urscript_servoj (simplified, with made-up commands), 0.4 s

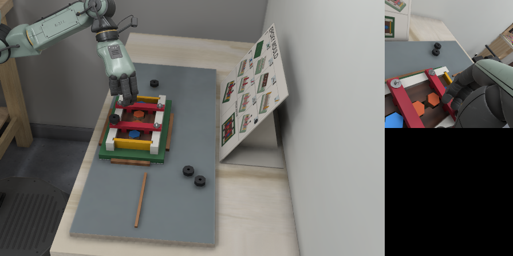R joints -2 3 117 -34 -100 53, 524 -91 135, 0 -1 -100, 45 -89 1, 41, tips 19 27 149, 31 87 150, 8 87 150, -13 48 80. Torso joints 781. Base. Camera 681 -1146 892, 4 77 -64, 100 0 7
servoj([-0.0336, 0.0448, 2.0363, -0.5982, -1.7417, 0.9307])
rq_move(164)
set_thumb([0.019, 0.027, 0.149])
set_index([0.031, 0.087, 0.150])
set_middle([0.008, 0.087, 0.150])
set_ring([-0.013, 0.048, 0.080])
set_torso([0.781])
set_base([0.000, 0.000, 0.0000])

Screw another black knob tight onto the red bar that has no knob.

servoj([-0.0860, 0.0116, 2.0739, -0.4506, -1.5977, 0.6699])
rq_move(160)
set_thumb([0.019, 0.025, 0.149])
